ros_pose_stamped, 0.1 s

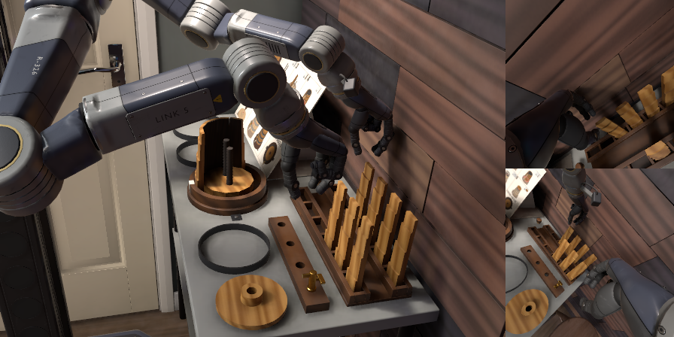R 398 -371 274, 0 0 -100, 94 34 0, 26, tips 15 26 124, 24 67 125, 6 67 125, -10 40 66, -21 39 59. L 615 -133 197, -1 -1 -100, -100 6 1, 24, tips 15 -27 124, 23 -66 126, 7 -66 125, -10 -40 66, -21 -40 59. Base. Camera 149 -1027 703, 21 84 -50, 97 -23 3
right_pose: {position: {x: 0.3978, y: -0.3714, z: 0.2740}, orientation: {x: -0.576, y: -0.818, z: 0.001, w: 0.000}}
right_gripper: {position: 0.0256}
right_thumb: {thumb_x: 0.0149, thumb_y: 0.0265, thumb_z: 0.1242}
right_index: {index_x: 0.0241, index_y: 0.0667, index_z: 0.1252}
right_middle: {middle_x: 0.0059, middle_y: 0.0674, middle_z: 0.1249}
right_ring: {ring_x: -0.0095, ring_y: 0.0399, ring_z: 0.0661}
right_little: {little_x: -0.0211, little_y: 0.0388, little_z: 0.0595}
left_pose: {position: {x: 0.6146, y: -0.1332, z: 0.1967}, orientation: {x: 0.684, y: -0.730, z: 0.000, w: 0.004}}
left_gripper: {position: 0.0239}
left_thumb: {thumb_x: 0.0147, thumb_y: -0.0273, thumb_z: 0.1242}
left_index: {index_x: 0.0233, index_y: -0.0662, index_z: 0.1257}
left_middle: {middle_x: 0.0067, middle_y: -0.0663, middle_z: 0.1253}
left_ring: {ring_x: -0.0098, ring_y: -0.0401, ring_z: 0.0661}
left_little: {little_x: -0.0212, little_y: -0.0395, little_z: 0.0592}
base: {forward: 0.0000, left: 0.0000, turn_left: 0.000}

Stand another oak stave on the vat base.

right_pose: {position: {x: 0.3977, y: -0.3712, z: 0.2741}, orientation: {x: -0.575, y: -0.818, z: 0.000, w: 0.000}}
right_gripper: {position: 0.0255}
right_thumb: {thumb_x: 0.0150, thumb_y: 0.0268, thumb_z: 0.1242}
right_ring: {ring_x: -0.0096, ring_y: 0.0398, ring_z: 0.0659}
right_little: {little_x: -0.0209, little_y: 0.0388, little_z: 0.0595}
left_pose: {position: {x: 0.6208, y: -0.1405, z: 0.1853}, orientation: {x: 0.703, y: -0.711, z: 0.004, w: 0.003}}
left_gripper: {position: 0.0241}
left_thumb: {thumb_x: 0.0148, thumb_y: -0.0275, thumb_z: 0.1242}
left_middle: {middle_x: 0.0067, middle_y: -0.0664, middle_z: 0.1252}
left_little: {little_x: -0.0209, little_y: -0.0396, little_z: 0.0593}
base: {forward: -0.0002, left: 0.0000, turn_left: 0.000}
